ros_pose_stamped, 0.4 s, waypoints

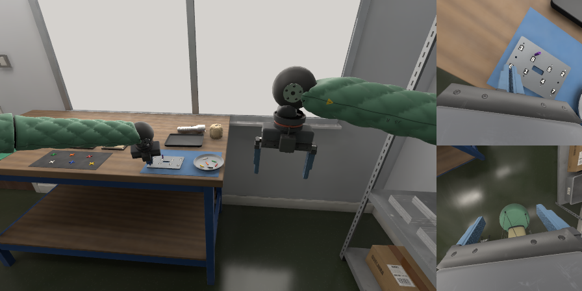R 639 -49 230, 0 0 -100, 0 -100 0, 110. L 905 473 32, 45 21 -87, 41 -91 0, 4. Camera 153 20 551, 87 17 -47, 19 -98 0
right_pose: {position: {x: 0.6388, y: -0.0487, z: 0.2298}, orientation: {x: 1.000, y: 0.000, z: -0.001, w: 0.001}}
right_gripper: {position: 0.1100}
left_pose: {position: {x: 0.9047, y: 0.4729, z: 0.0317}, orientation: {x: -0.944, y: -0.203, z: -0.253, w: 0.056}}
left_gripper: {position: 0.0042}

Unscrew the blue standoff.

right_pose: {position: {x: 0.6395, y: -0.0485, z: 0.2302}, orientation: {x: 1.000, y: 0.000, z: -0.001, w: 0.001}}
left_pose: {position: {x: 0.9075, y: 0.4708, z: 0.0316}, orientation: {x: -0.764, y: -0.591, z: -0.203, w: 0.160}}
left_gripper: {position: 0.0003}
